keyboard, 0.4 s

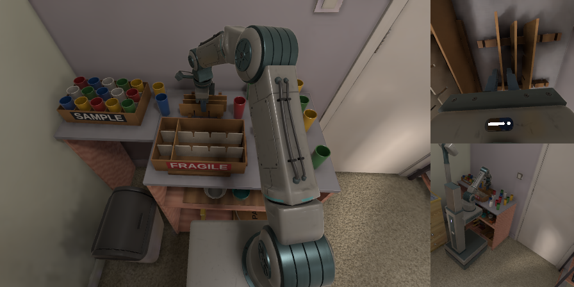R -47 631 642, 0 100 1, 4 -1 100, 19. Base. Head 0 54. Camera 685, 0 81 58, 100 0 0

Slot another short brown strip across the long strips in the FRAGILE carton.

> d1 x19
